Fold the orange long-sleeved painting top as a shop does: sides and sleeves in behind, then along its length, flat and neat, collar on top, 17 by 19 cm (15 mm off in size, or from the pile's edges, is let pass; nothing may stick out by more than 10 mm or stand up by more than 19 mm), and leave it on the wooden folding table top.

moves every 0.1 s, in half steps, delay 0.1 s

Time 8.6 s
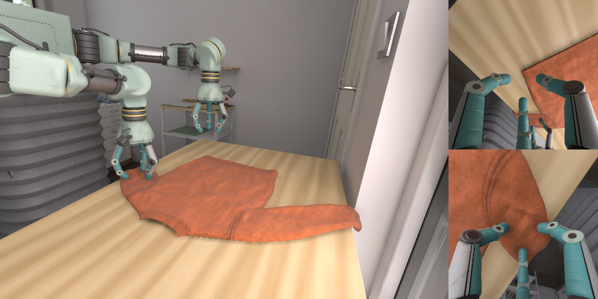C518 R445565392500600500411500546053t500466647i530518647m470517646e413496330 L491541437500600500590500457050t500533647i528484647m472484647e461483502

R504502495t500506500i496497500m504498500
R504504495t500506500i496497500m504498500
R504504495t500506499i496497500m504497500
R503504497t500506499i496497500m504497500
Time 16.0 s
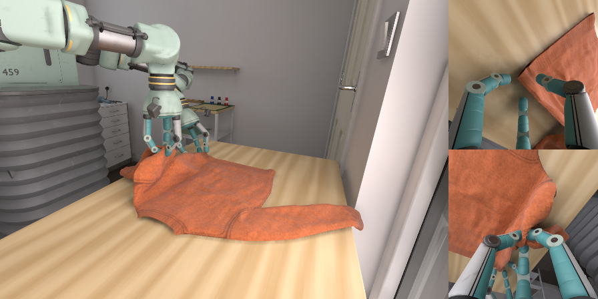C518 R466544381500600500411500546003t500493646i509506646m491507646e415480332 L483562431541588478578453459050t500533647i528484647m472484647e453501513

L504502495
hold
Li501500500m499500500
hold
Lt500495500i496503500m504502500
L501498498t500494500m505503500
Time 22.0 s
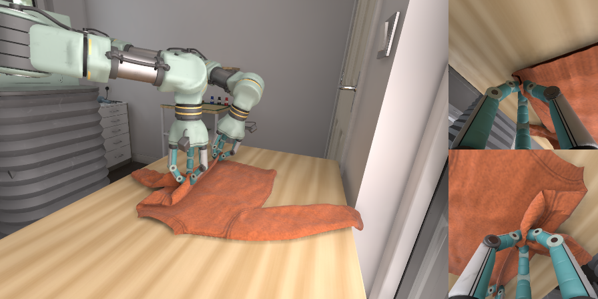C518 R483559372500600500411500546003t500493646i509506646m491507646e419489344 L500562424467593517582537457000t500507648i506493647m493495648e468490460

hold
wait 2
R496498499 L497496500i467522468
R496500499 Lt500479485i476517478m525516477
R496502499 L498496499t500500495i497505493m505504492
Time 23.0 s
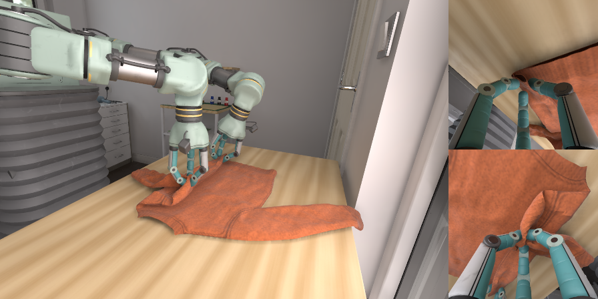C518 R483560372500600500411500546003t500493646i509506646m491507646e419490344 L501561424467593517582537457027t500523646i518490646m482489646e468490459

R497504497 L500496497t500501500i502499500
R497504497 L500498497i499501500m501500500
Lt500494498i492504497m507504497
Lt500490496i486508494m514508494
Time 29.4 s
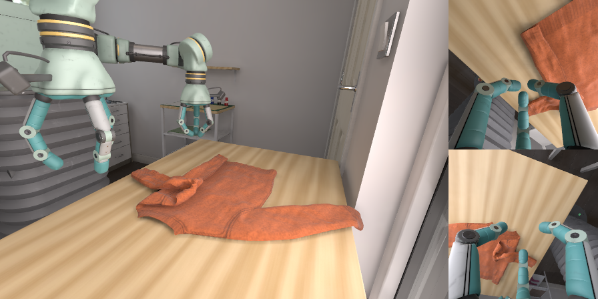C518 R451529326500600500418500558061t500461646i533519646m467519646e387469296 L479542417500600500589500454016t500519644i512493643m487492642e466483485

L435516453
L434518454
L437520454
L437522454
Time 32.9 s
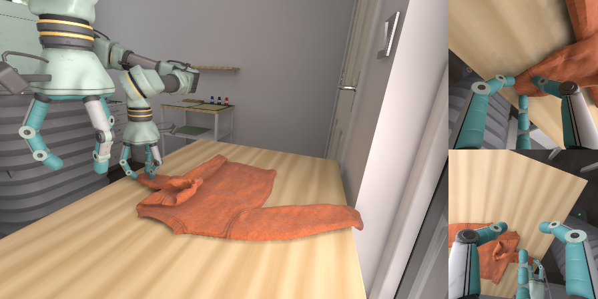C518 R451529326500600500418500558061t500461646i533519646m467519646e387469296 L449565392500600500587500451035t500526647i522487647m478487647e466503460

hold
L502502501500502500500t500495500i495503500m504502500
L503502500
L506502499t500495500i495503500m504503500
L504502498t500495500i495503500m504503500
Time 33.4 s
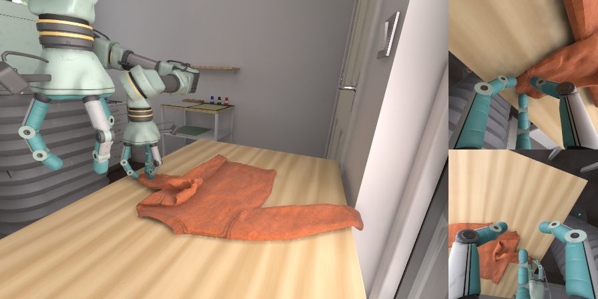C518 R451529326500600500418500558061t500461646i533519646m467519646e387469296 L449565392500600500587500451026t500521647i517490647m481489646e466503460

L504502498t500495500i495503500
L504502498t500495500i495503500m503502501
L506502499t500495500i495503500m503502501
Lt500495500i495503500m504502500
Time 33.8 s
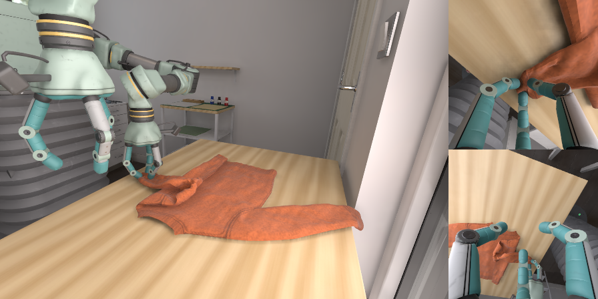C518 R451529326500600500418500558061t500461646i533519646m467519646e387469296 L450565391500600500587500450015t500515647i512493647m486491647e466502459

L503502500t500495500i495503500m504503500
L502502501t500495500i495503500m504503500
Lt500495500i495503499
Lt500494500i494504499m504503500
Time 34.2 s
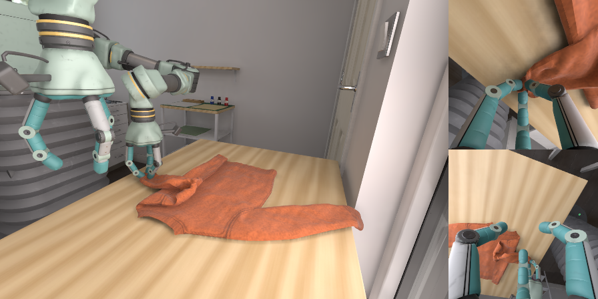C518 R451529326500600500418500558061t500461646i533519646m467519646e387469296 L451565391500600500587500450006t500510647i508495648m489493647e466502459

Lt500494500i498502499m505503500
Lt500499499m505504499
Lt500491496i489507494m509506495
Lt500480488i475515482m522513484
Lt500471481i465520470m532519473
Lt500469478i463522465m534520468
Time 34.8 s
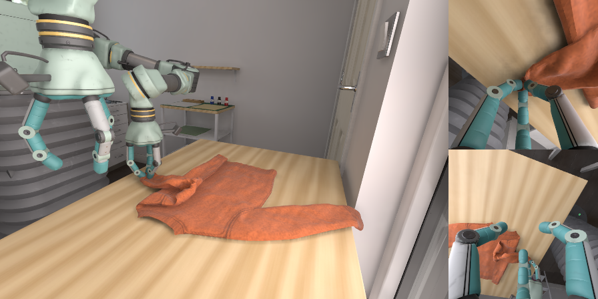C518 R451529326500600500418500558061t500461646i533519646m467519646e387469296 L451565391500600500587500450002t500508647i507495648m491494647e466502459

Lm534520469
hold
Lt500470479
hold
L497498503
L500490503
L503480503
L506468499
L506462499
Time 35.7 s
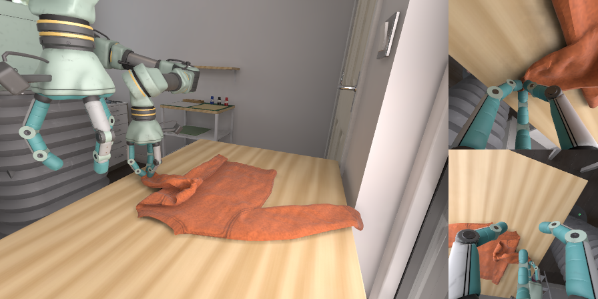C518 R452529326500600500418500558061t500461646i533519646m467519646e387469296 L452562391500600500587500451002t500508647i507495648m492494647e466500459

L506464499
L504472501
L502482501
hold
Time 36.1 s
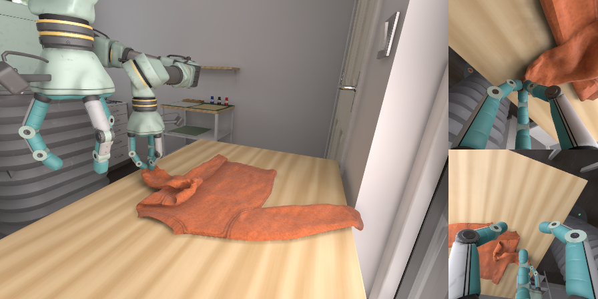C518 R451529326500600500419500558061t500461646i533519646m467519646e387469296 L453558391500600500587500450002t500508647i507495648m492494647e467497459

L499496502
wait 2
L504486501500502500500
L510476503500506500500
L517462504500510500500
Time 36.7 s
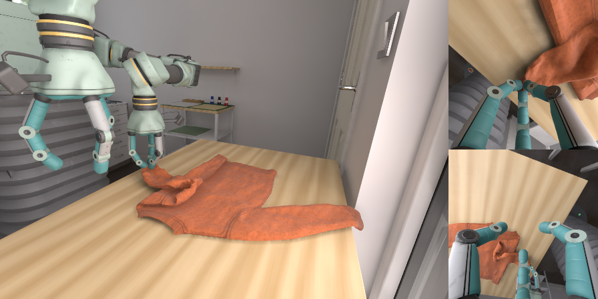C518 R451529326500600500419500558061t500461646i533519646m467519646e387469296 L454556391500600500586500449002t500508647i507495648m492494647e467496459

L520456504500514500500
L525448504500518500500
L530444504500520500500
L536442506500522500500
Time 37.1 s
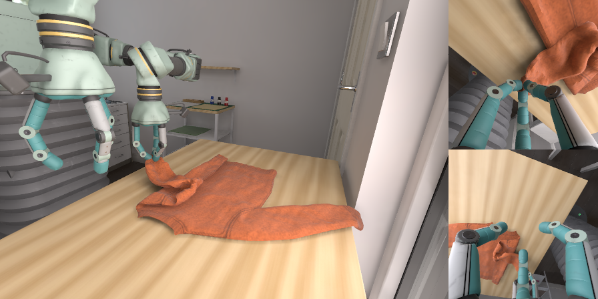C518 R451529326500600500418500558061t500461646i533519646m467519646e387469296 L457549391500600500582500443002t500508647i507495648m492494647e468489461

L540440504500522500500
L543440504498526499500
L547440505498530499500
L553440504500534497500
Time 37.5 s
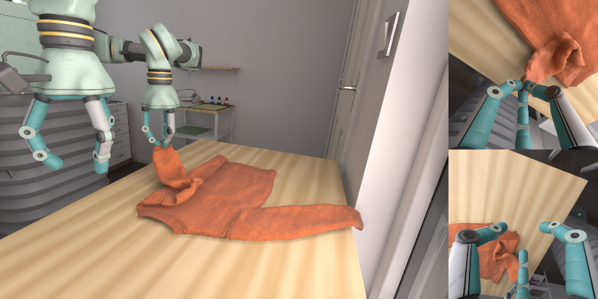C518 R451529326500600500418500558061t500461646i533519646m467519646e387469296 L464539392500600500573500432002t500508647i507495648m491494647e469480462

L556438504500536497500
L560438502499538494500
L563440502499540494500
L567446503499540494500
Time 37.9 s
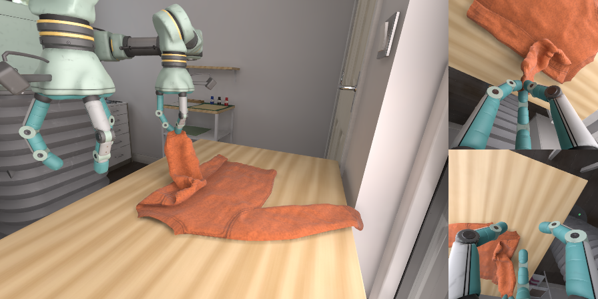C518 R451529326500600500418500558061t500461646i533519646m467519646e387469296 L475529392502600499557498418002t500508647i507495648m491495647e468471463

L567452503498542496500
L569464504499540494500
L567476503499540494500
L566490504499540492500
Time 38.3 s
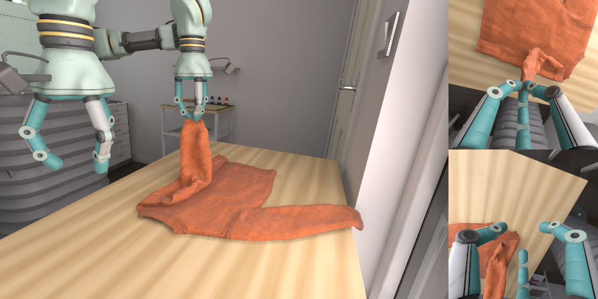C518 R451529326500600500418500558061t500461646i533519646m467519646e387469296 L487522392504600498535497406002t500507647i507495648m491495647e467465462

L563498505500542490500
L559506506499540489500
L556510507500538487500
L553516507499536489500
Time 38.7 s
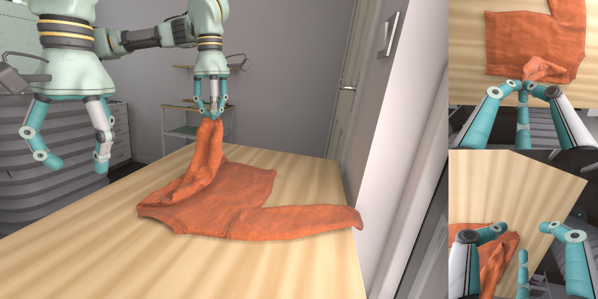C518 R451529326500600500418500558061t500461646i533519646m467519646e387469296 L498522393509600497512495401002t500507647i507495648m491495647e467465461

L551518507500534490500
L545520508499530492500
L539520506499526492500
L533520506499522492500
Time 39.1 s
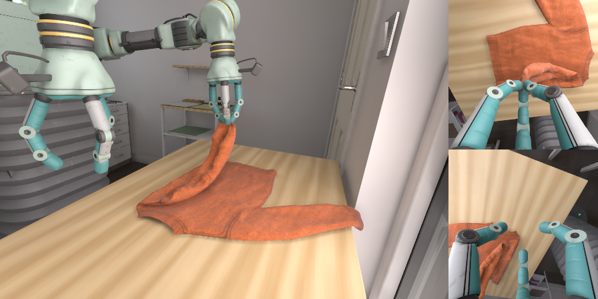C518 R451529326500600500418500558061t500461646i533519646m467519646e387469296 L507525394513599494492495400002t500507647i507494648m491495647e468467461

L526518506499518494500
L516510505501512496500m534519469
hold
hold
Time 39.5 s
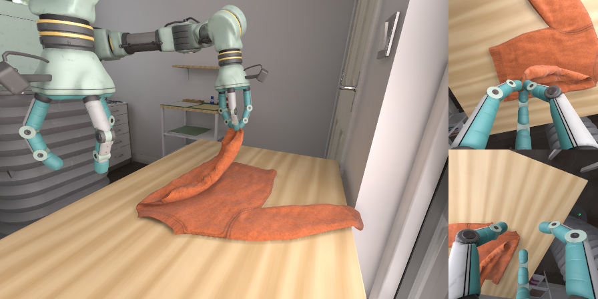C518 R452529326500600500419500558061t500461646i533519646m467519646e387469296 L512529395516598493481496402002t500507647i506494648m491495647e468469461

hold
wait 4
L496496499
hold
L497496500499500502500
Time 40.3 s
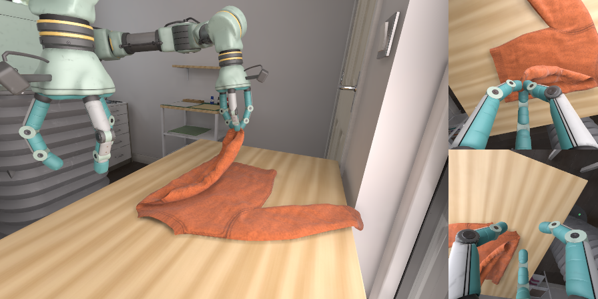C518 R451529326500600500419500558061t500461646i533519646m467519646e387469296 L512529394516598493481496402002t500507647i506494648m491495647e468469461

hold
L497498503
hold
L497502503
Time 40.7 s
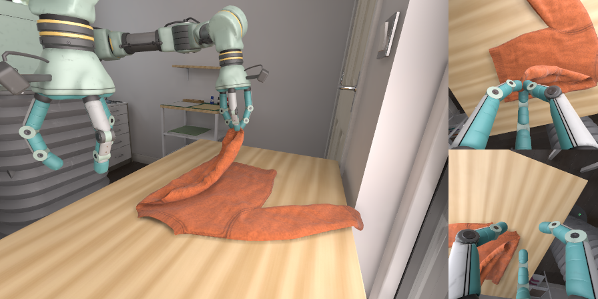C518 R451529326500600500418500558061t500461646i533519646m467519646e387469296 L512529394515599492481495402002t500507647i506494648m491495647e468469461

L499506507502504501500
L503514513502506501500
L503520518503510503500
L504528521503512503500
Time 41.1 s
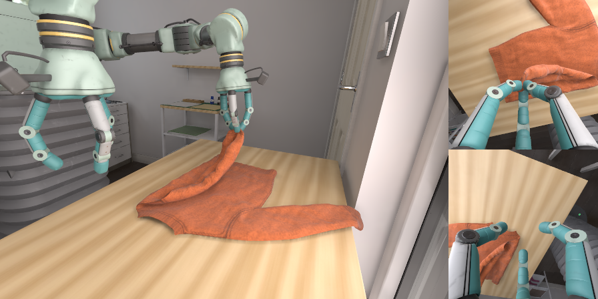C518 R451529326500600500418500558061t500461646i533519646m467519646e387469296 L512531396514599493479496402002t500507647i506494648m491495647e468470462

L501532524503514503500
L501534527503514503500
L499536530503516503500
L496538530505516504500
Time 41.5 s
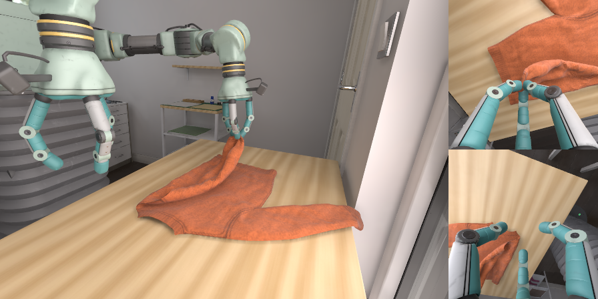C518 R451529326500600500418500558061t500461646i533519646m467519646e387469296 L513537400512599494471498404002t500507647i506494648m491495647e468473464

L495542529505518504500
L492540529506516505500
L489540530505514507500
L483540530505512507500
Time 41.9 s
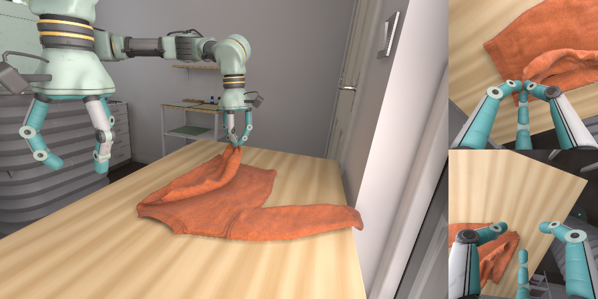C518 R451529326500600500418500558061t500461646i533519646m467519646e387469296 L512544405509600496461500408002t500507647i506494648m491495647e469476467

L481538531505512507500
L478536531505510507500e502528514
L475534528504510508500
L473532527502508507500
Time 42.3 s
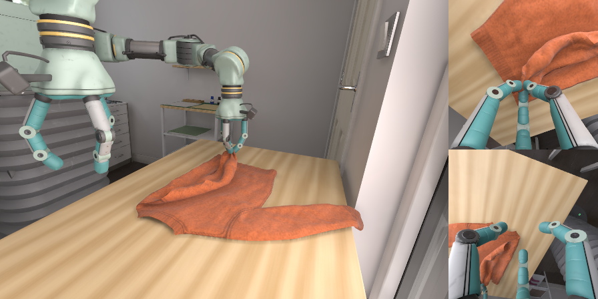C518 R451529326500600500418500558061t500461646i533519646m467519646e387469296 L509552410504600498456500410002t500507647i506494648m491495647e468480470

L473526524502508507500
L474522523503508505500
L476520517
L483512512503504503500
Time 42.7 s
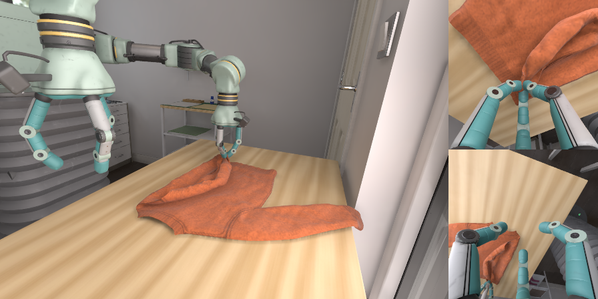C518 R451529326500600500418500558061t500461646i533519646m467519646e387469296 L505556414501600500451500413002t500507647i506494648m491495647e468483474

L489506507
hold
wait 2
L493494505500498500500
L488492508498494499500
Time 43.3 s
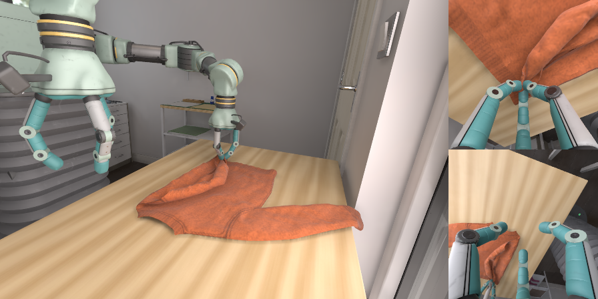C518 R451529326500600500418500558061t500461646i533519646m467519646e387469296 L503557415500600501451500413002t500507647i506494648m491495647e468483475

L482490513498492499500
L477488515500488500500
L475488518500486500500
L471490517502486501500
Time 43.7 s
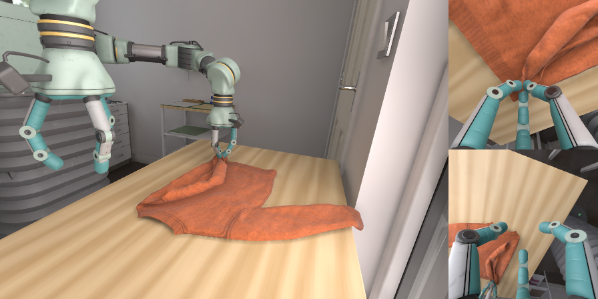C518 R451529326500600500418500558061t500461646i533519646m467519646e387469296 L500556418500600500457500410002t500507647i506494648m491495647e468482479

L469494516502486504500
L467496515504486508500
L469500513504486511500
L468502510507486513500
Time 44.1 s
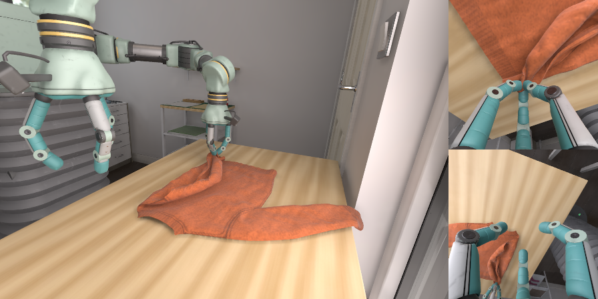C518 R451529326500600500418500558061t500461646i533519646m467519646e387469296 L496555420498600501463500407002t500507647i506494648m491495647e467482482

L470504509507488513500
L472504506507488511500
L478504505505490509500
L482504503505492507500
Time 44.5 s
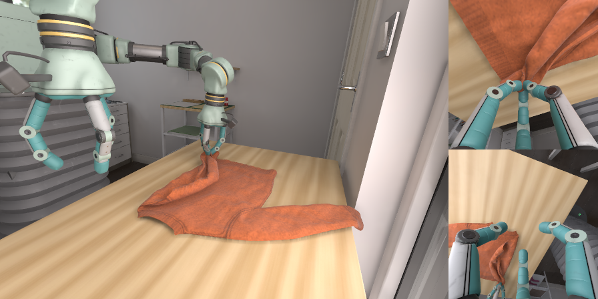C518 R452529326500600500419500558061t500461646i533519646m467519646e387469296 L491557422490599505471502404002t500507647i506494648m491495647e467483481

L489502501503496505500
hold
hold
hold
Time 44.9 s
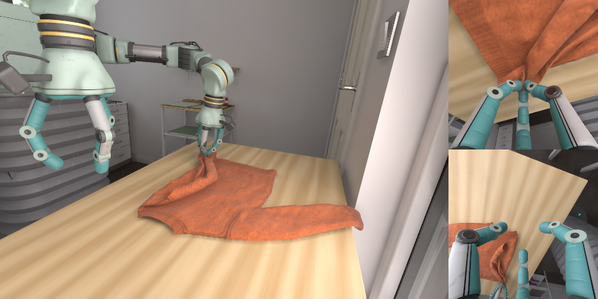C518 R452529326500600500418500558061t500461646i533519646m467519646e387469296 L489557422487599506473503404002t500507647i506494648m491495647e467483481

hold
L503496500498502499500
L507498498498504496500
L514498496497506495500
L518498494497508495500
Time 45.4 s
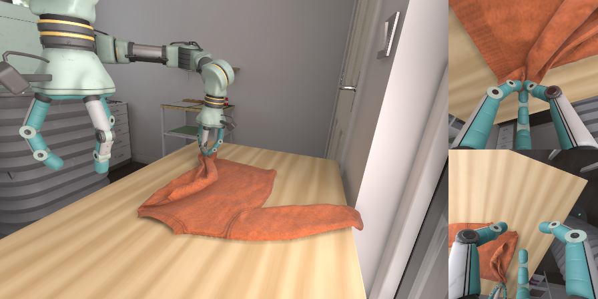C518 R451529326500600500418500558061t500461646i533519646m467519646e387469296 L491557421489599506471502404002t500507647i506494648m491495647e467483480

L520498491497508495500
L522498489495510493500
L522500489496510492500
L522502489496512492500
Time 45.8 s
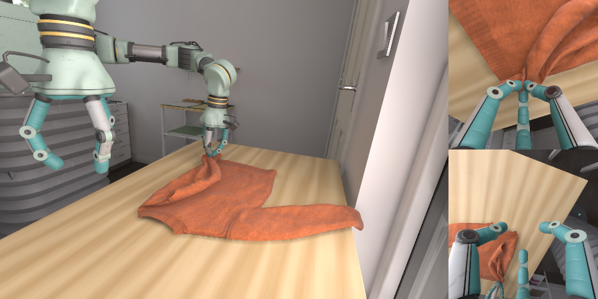C518 R452529326500600500419500558061t500461646i533519646m467519646e387469296 L495558420493600504466501406002t500507647i506494648m491495647e468483479

L519504489496514492500
L517508488495514493500
L514510489495514493500
L513510487495512493500
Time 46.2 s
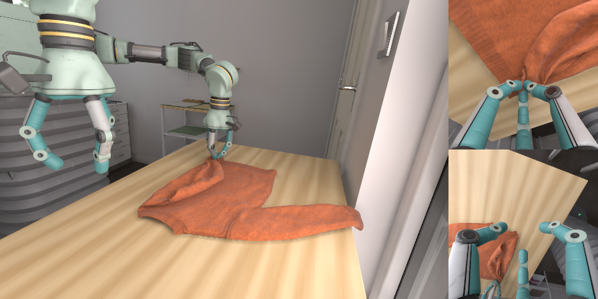C518 R451529326500600500418500558061t500461646i533519646m467519646e387469296 L499559417497600502459500409001t500507647i506494648m491495647e468484478

L510508490497510495500
L508506493498508496500
L504504495
L500500497500502497500
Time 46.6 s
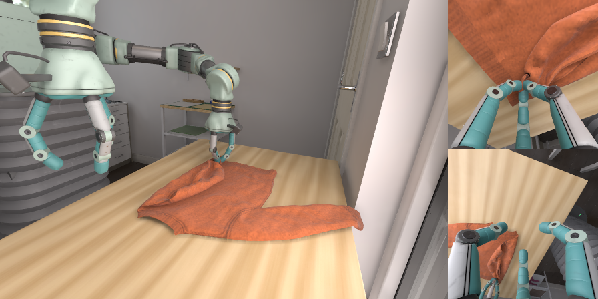C518 R451529326500600500418500558061t500461646i533519646m467519646e387469296 L501561416499600500454500411001t500507647i506494648m491495647e468485476

hold
L497496500
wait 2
Lt500472480i465522466m533519470
Lt500483488i476516479m523513481
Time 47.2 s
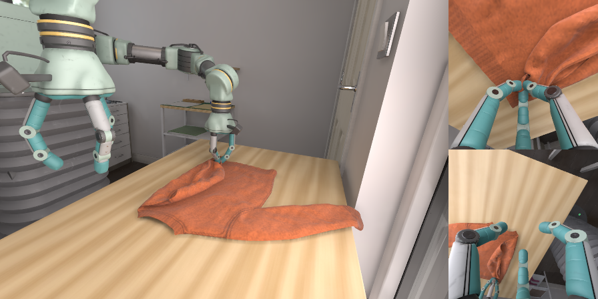C518 R451529326500600500418500558061t500461646i533519646m467519646e387469296 L501561416500600500454500411002t500507647i506494648m491495647e468485476

Lt500507497i501502494m500500495
Lt500520500i520491499m483490500
Lt500525501i523488500m479487501
Lt500522501i522487501m479487502
Lt500510500i510494500m491494500
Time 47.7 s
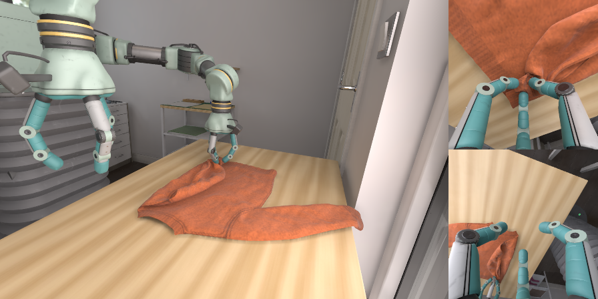C518 R451529326500600500418500558061t500461646i533519646m467519646e387469296 L501561416500600500454500411046t500531647i527485646m473485646e468485476

Lt500502500i502498500m498499500
hold
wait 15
L499486502
L497472503
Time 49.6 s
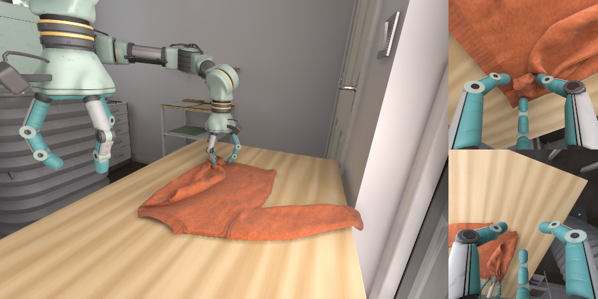C518 R452529326500600500418500558061t500461646i533519646m467519646e387469296 L501561416500600500454500411051t500533647i529483646m471484646e468485476

L499456504
L499450504
L501444506500496500500
L502444507500490500500
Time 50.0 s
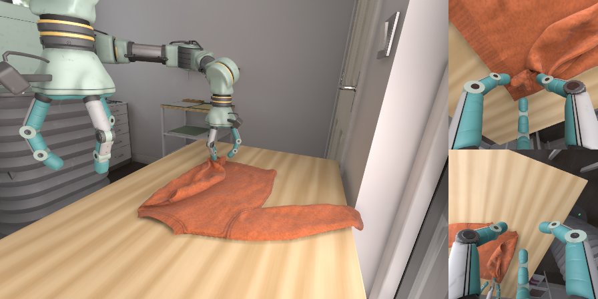C518 R451529326500600500418500558061t500461646i533519646m467519646e387469296 L501554416500600500454500411051t500533647i529483646m471484646e468480478

L505442507500482500500
L508444506500476500500
L512444504500474500500
L513448503500472500500
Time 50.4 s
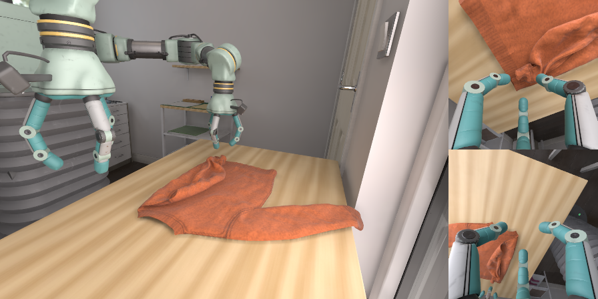C518 R451529326500600500419500558061t500461646i533519646m467519646e387469296 L502544418500600500466500406051t500533647i529483646m471484646e468475479

L516452503500474500500
L519458502500474500500
L520462501500476500500
L520468501500478500500
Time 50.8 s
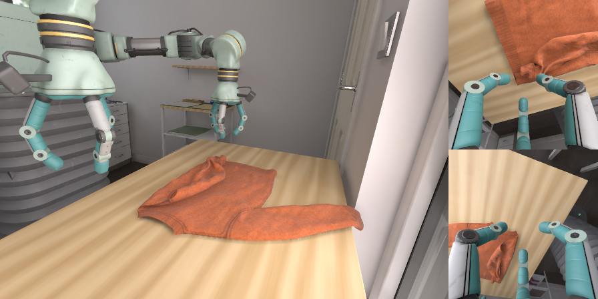C518 R451529326500600500419500558061t500461646i533519646m467519646e387469296 L505537418500600500479500402051t500533647i529483646m471484646e467472477

L517476501500482500500
L513482503500486500500
L507490501
hold
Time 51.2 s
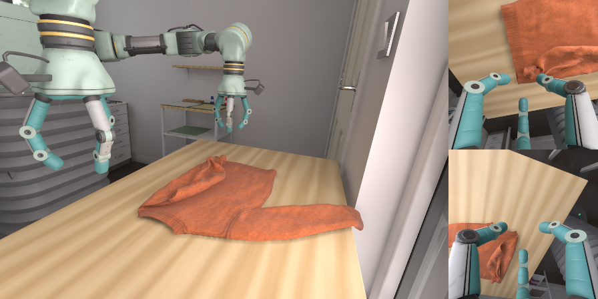C518 R452529326500600500418500558061t500461646i533519646m467519646e387469296 L509534418500600500489500401051t500533647i529483646m471484646e467470476

hold
hold
hold
L497496500 B506506502
B515516505
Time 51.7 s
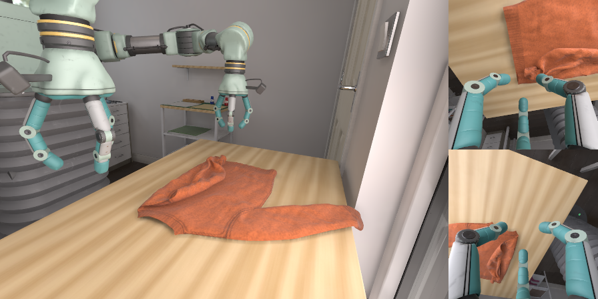C518 R452529326500600500418500558061t500461646i533519646m467519646e388469297 L509534418500600500490500401051t500533647i529483646m471484646e468470476

L503498503500498500500 B526529508
B534538511
L508506509 B539544513
B541546514
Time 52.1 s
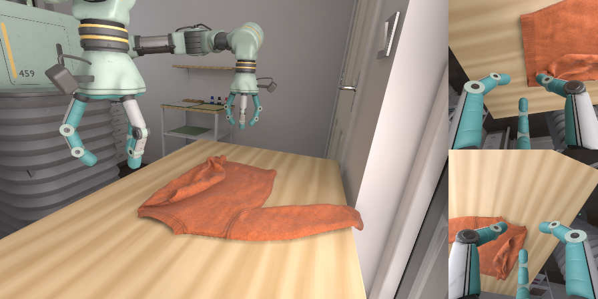C518 R469529335500600500417500556061t500461646i533519646m467519646e409470306 L524533428500600500493500400051t500533647i529483646m471484646e484470486

B539544513
B533538511
B525528509
B515516505
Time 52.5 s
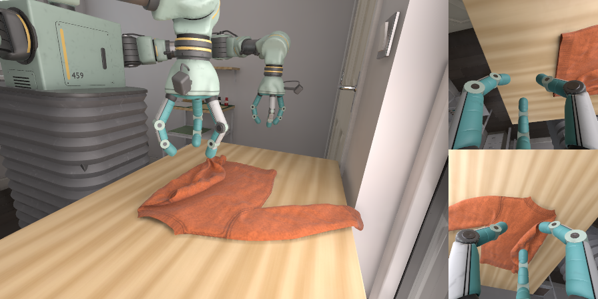C518 R493529349500600500415500553061t500461646i533519646m467519646e431469315 L545534444499600500497500400051t500533647i529483646m471484646e501470500

hold
hold
hold
hold
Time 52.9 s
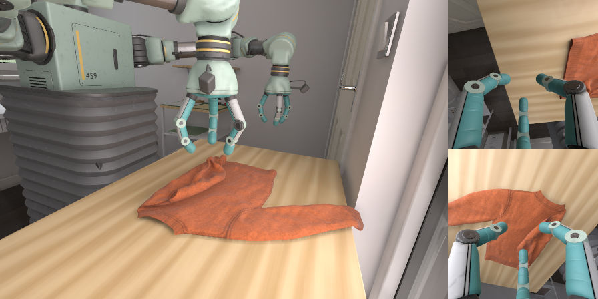C518 R495528350500600500415500553061t500461646i533519646m467519646e433469316 L547533445500600500497500400051t500533647i529483646m471484646e502470500

hold
hold
hold
hold
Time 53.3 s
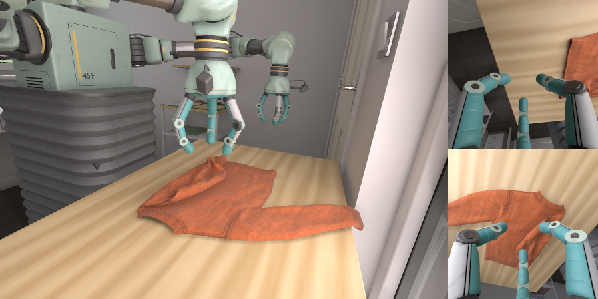C518 R496529350500600500415500552061t500461646i533519646m467519646e434469317 L548534446500600500497500400051t500533647i529483646m471484646e502470500

hold
R497500500 L496500499
R499514502e506518505 L497514500e502520491
R499534502e506536505 L499534502e502538491
